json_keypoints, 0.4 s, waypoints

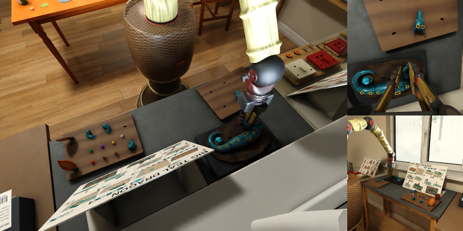R 672 -21 74, 6 13 -99, 30 95 14, 23. Camera 806 -441 694, -43 27 -86, 56 83 -2
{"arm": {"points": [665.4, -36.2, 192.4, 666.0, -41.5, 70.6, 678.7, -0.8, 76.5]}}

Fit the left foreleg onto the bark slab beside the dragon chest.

{"arm": {"points": [670.1, -35.0, 186.4, 671.3, -37.7, 65.0, 682.1, -2.3, 70.1]}}
